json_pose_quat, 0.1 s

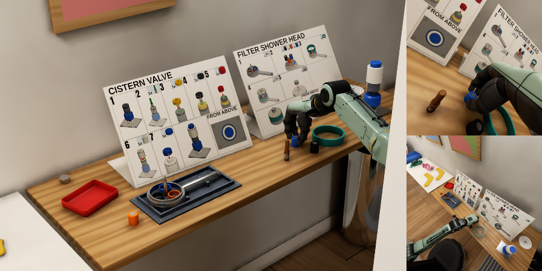R 573 -200 34, 16 -6 -98, 91 -38 17, 21, tips 19 34 149, 31 74 151, 8 75 150, -13 48 80. Base. Camera -368 1170 908, 62 -63 -46, -73 -69 -4
{"arm": {"position": [0.573, -0.200, 0.034], "rotation": [0.071, 0.828, 0.554, 0.050], "gripper": 0.021, "thumb": [0.019, 0.034, 0.149], "index": [0.031, 0.074, 0.151], "middle": [0.008, 0.075, 0.150], "ring": [-0.013, 0.048, 0.080]}, "base": [0.000, 0.000, 0.000]}

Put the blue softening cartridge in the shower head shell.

{"arm": {"gripper": 0.006, "thumb": [0.020, 0.040, 0.148], "index": [0.031, 0.071, 0.150], "middle": [0.008, 0.074, 0.150], "ring": [-0.013, 0.048, 0.079]}}
